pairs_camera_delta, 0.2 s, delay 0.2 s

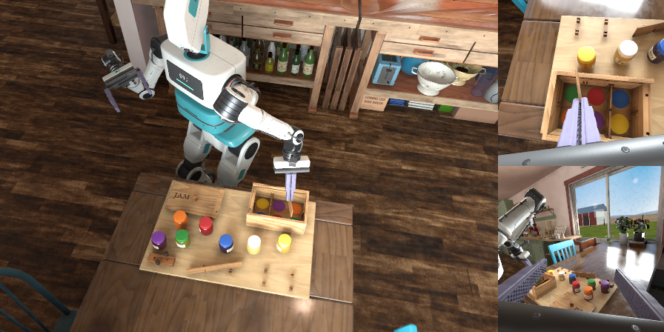R -448 -258 1399, 50 73 -47, -85 51 -12, 128. L 158 120 1404, 1 89 46, -100 4 -7, 3. Base. Camera 1325, 2 -62 -79

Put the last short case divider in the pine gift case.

R: position x=+0 y=+0 z=+0 | L: position x=+0 y=+15 z=+19 rotation rx=+0.0 ry=+2.1 rz=+2.6 grip=-3 | base forward=+0 left=+0 turn_left=+0.0
